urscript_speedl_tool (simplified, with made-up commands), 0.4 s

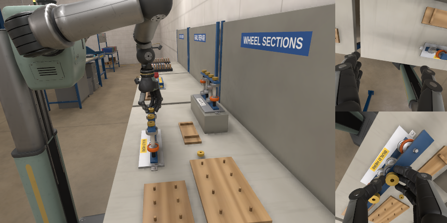R -93 313 892, 1 100 0, 68 0 73, 24, tips 0 -19 145, 23 14 145, 0 22 147, -23 15 146. L -127 186 1244, 1 100 0, 18 0 -98, 126, tips 0 76 145, 23 -74 147, 0 -74 147, -23 -74 147. Base. Camera 488, -2 35 94, 100 5 0

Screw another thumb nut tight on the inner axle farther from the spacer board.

right: speedl(in_tool([-0.001, 0.000, 0.001, -0.01, 0.00, -0.27]), a=5)
right: rq_move(199)
right: set_thumb([0.000, -0.015, 0.004])
right: set_index([0.000, 0.004, 0.001])
right: set_middle([0.000, 0.019, 0.003])
right: set_ring([0.000, 0.002, -0.002])
left: speedl(in_tool([0.000, 0.000, 0.000, 0.00, 0.00, 0.00]), a=5)
left: rq_move(0)
left: set_thumb([0.000, 0.000, 0.000])
left: set_index([0.000, 0.000, 0.000])
left: set_middle([0.000, 0.000, 0.000])
left: set_ring([0.000, 0.000, 0.000])
set_base([0.000, 0.000, 0.000])
